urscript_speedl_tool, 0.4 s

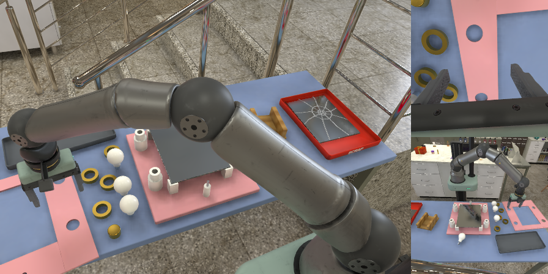R -306 678 447, 0 100 0, -87 0 -49, 92. Base. Camera 1626, 6 71 70, 100 -8 0

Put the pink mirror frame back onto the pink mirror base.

speedl(in_tool([-0.002, 0.000, 0.101, 0.00, 0.00, 0.00]), a=5)
rq_move(42)
set_base([0.000, 0.000, 0.000])
